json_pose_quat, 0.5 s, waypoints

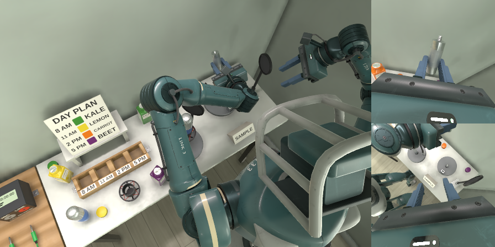R 378 -167 393, 21 47 -85, 95 -30 7, 49. L 529 1 329, 96 7 -27, 13 -96 23, 27. Base. Camera 3 292 1040, 41 -14 -90, -28 -96 2
{"right": {"position": [0.378, -0.167, 0.393], "rotation": [0.130, -0.770, -0.579, -0.237], "gripper": 0.049}, "left": {"position": [0.529, 0.001, 0.329], "rotation": [0.054, 0.788, 0.125, 0.601], "gripper": 0.027}, "base": [0.000, 0.000, 0.000]}

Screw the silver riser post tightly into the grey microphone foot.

{"right": {"position": [0.459, -0.115, 0.383], "rotation": [0.047, -0.735, -0.667, -0.108]}, "left": {"position": [0.514, -0.056, 0.278], "rotation": [-0.026, 0.718, 0.032, 0.695], "gripper": 0.020}}
